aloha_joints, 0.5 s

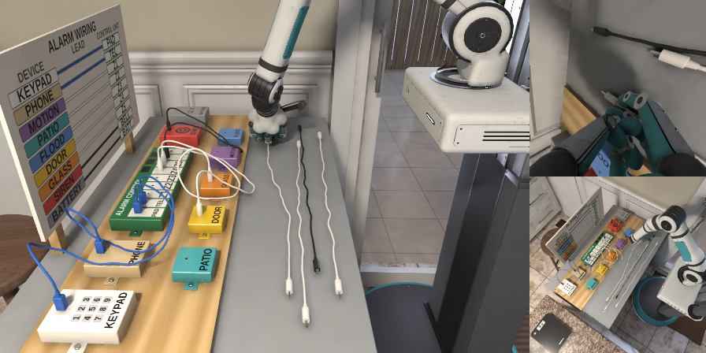R joints 9 44 116 -74 39 4, 503 -224 861, 0 -62 -79, 59 63 -50, 21, tips 0 32 88, 13 -4 147, -4 -9 126, -8 11 146, 18 4 103. Torso joints 734. Base. Camera 459 944 1377, 4 -87 -49, -100 -4 -1
[0.156, 0.772, 2.024, -1.286, 0.687, 0.075, 0.13, 0.000, 0.032, 0.088, 0.013, -0.004, 0.147, -0.004, -0.009, 0.126, -0.008, 0.011, 0.146, 0.018, 0.004, 0.103, 0.734, 0.000, 0.000, 0.000]

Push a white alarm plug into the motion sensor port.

[0.158, 0.786, 2.024, -1.306, 0.683, 0.097, 0.15, 0.000, 0.028, 0.100, 0.011, -0.002, 0.145, -0.012, -0.016, 0.112, -0.004, 0.009, 0.146, 0.020, 0.006, 0.093, 0.734, 0.000, 0.000, 0.000]
